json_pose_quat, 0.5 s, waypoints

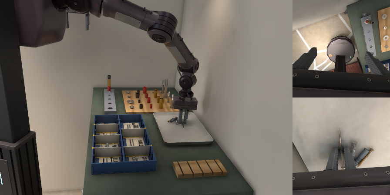R 346 -608 16, 0 0 -100, -26 97 0, 13. L 510 36 397, 0 0 -100, 0 -100 0, 110. Base. Camera -765 -666 571, 90 20 -37, 24 -97 6
{"right": {"position": [0.346, -0.608, 0.016], "rotation": [0.001, -0.130, 0.992, 0.001], "gripper": 0.013}, "left": {"position": [0.510, 0.036, 0.397], "rotation": [0.001, -1.000, 0.000, 0.001], "gripper": 0.110}, "base": [0.000, 0.000, 0.000]}

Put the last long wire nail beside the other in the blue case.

{"right": {"position": [0.346, -0.608, 0.015], "rotation": [0.000, -0.129, 0.992, 0.001], "gripper": 0.000}, "left": {"position": [0.511, 0.035, 0.396]}}
